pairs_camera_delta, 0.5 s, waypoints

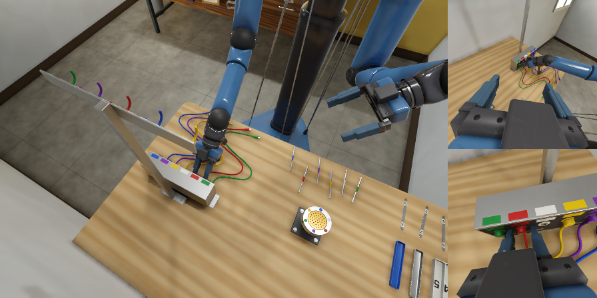R -89 96 828, -32 89 33, -88 -41 26, 36. L 282 -74 531, -85 33 42, -9 -87 48, 94. Base. Camera 831, -3 -49 -87

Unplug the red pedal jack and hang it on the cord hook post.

R: position x=+0 y=+0 z=+0 rotation rx=+0.0 ry=-0.2 rz=-0.3 grip=-36 | L: position x=+0 y=+0 z=+0 | base forward=+0 left=+0 turn_left=+0.0
